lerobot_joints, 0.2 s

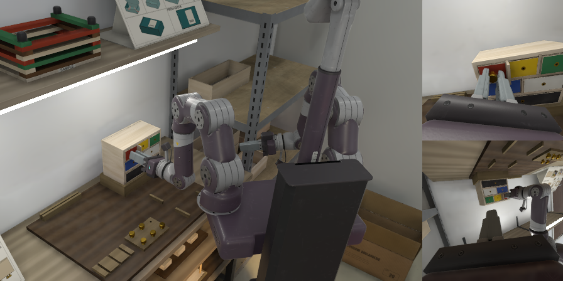R joints 4 24 45 102 -80 -74 10, 421 1 211, 26 93 -26, -96 28 1, 0. L joints 17 26 69 92 27 -96 163, 442 409 186, 73 69 0, 64 -68 -34, 19. Torso joints 761. Base. Camera -866 490 1042, 83 -23 -51, -22 -97 8
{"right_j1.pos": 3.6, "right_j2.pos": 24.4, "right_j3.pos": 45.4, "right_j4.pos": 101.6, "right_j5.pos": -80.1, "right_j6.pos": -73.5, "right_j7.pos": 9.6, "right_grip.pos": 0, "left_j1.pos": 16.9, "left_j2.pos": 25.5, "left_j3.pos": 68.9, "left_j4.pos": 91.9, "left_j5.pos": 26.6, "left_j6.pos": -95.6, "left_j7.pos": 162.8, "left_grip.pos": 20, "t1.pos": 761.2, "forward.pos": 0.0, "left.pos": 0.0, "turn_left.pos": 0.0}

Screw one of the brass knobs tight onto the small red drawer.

{"right_j1.pos": 3.6, "right_j2.pos": 24.4, "right_j3.pos": 45.4, "right_j4.pos": 101.6, "right_j5.pos": -80.1, "right_j6.pos": -73.5, "right_j7.pos": 9.6, "right_grip.pos": 0, "left_j1.pos": 17.1, "left_j2.pos": 26.6, "left_j3.pos": 67.2, "left_j4.pos": 93.4, "left_j5.pos": 26.0, "left_j6.pos": -96.3, "left_j7.pos": 140.5, "left_grip.pos": 0, "t1.pos": 761.2, "forward.pos": 0.0, "left.pos": 0.0, "turn_left.pos": 0.0}
